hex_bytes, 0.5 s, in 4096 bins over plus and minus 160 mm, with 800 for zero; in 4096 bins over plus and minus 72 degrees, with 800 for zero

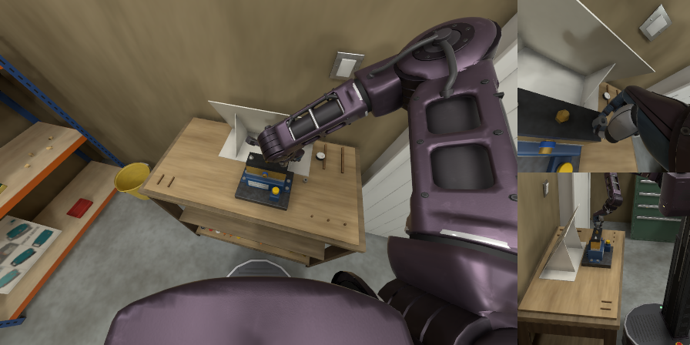R 87 459 338, 0 100 0, 64 0 77, 5, tips 12 27 104, 13 51 105, 6 38 53, -9 36 47, -18 35 43. Base. Head 0 57. Camera 654, 0 84 54, 100 0 0

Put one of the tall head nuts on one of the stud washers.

7FA8047FD7FC7F9A37DDE7EA7238347DB8E083C800800800800800800800800800800800800800800
